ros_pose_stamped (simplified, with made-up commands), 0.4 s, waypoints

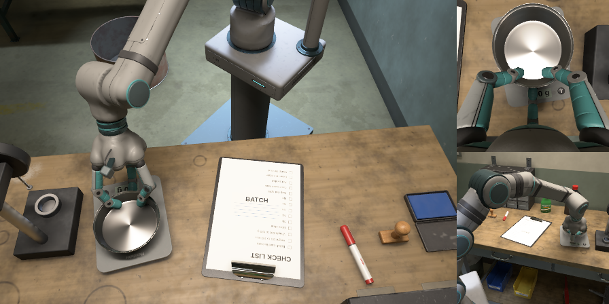R 717 167 949, 31 30 -90, 28 -93 -21, 42, tips 0 -31 179, 27 15 179, -27 15 178. Camera 850 589 1695, -42 -36 -83, -64 77 -1
pose: {position: {x: 0.7168, y: 0.1669, z: 0.9492}, orientation: {x: -0.968, y: -0.122, z: -0.175, w: 0.133}}
gripper: {position: 0.0422}
thumb: {thumb_x: 0.0000, thumb_y: -0.0306, thumb_z: 0.1788}
index: {index_x: 0.0269, index_y: 0.0154, index_z: 0.1789}
middle: {middle_x: -0.0270, middle_y: 0.0154, middle_z: 0.1784}

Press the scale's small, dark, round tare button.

pose: {position: {x: 0.7148, y: 0.1604, z: 0.9856}, orientation: {x: -0.968, y: -0.133, z: -0.174, w: 0.122}}
gripper: {position: 0.0423}
thumb: {thumb_x: 0.0000, thumb_y: -0.0298, thumb_z: 0.1780}
index: {index_x: 0.0268, index_y: 0.0155, index_z: 0.1786}
middle: {middle_x: -0.0270, middle_y: 0.0152, middle_z: 0.1785}
